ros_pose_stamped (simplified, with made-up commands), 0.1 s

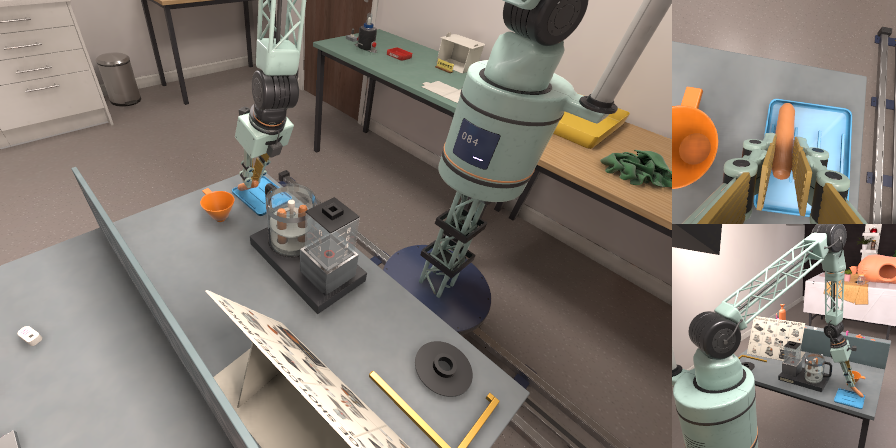R 661 -392 95, 3 -37 -93, -100 -5 -1, 20. Camera 1118 428 767, -53 -52 -68, -75 66 7
pose: {position: {x: 0.6608, y: -0.3922, z: 0.0952}, orientation: {x: 0.710, y: -0.678, z: 0.141, w: 0.128}}
gripper: {position: 0.0202}

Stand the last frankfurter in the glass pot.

pose: {position: {x: 0.6622, y: -0.4250, z: 0.1189}, orientation: {x: 0.699, y: -0.669, z: 0.182, w: 0.175}}
gripper: {position: 0.0201}
